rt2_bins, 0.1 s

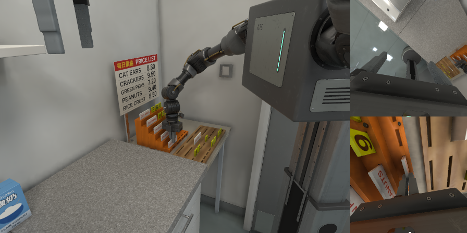R 401 -467 848, 0 0 -100, -87 49 0, 5. L 563 220 1422, 0 0 -100, 0 -100 0, 110. Base. Camera 405 584 1435, -2 -92 -38, -100 3 -2

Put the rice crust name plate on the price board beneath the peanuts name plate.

0 128 128 128 128 128 128 200 128 128 128 128 128 128 0 128 128 128
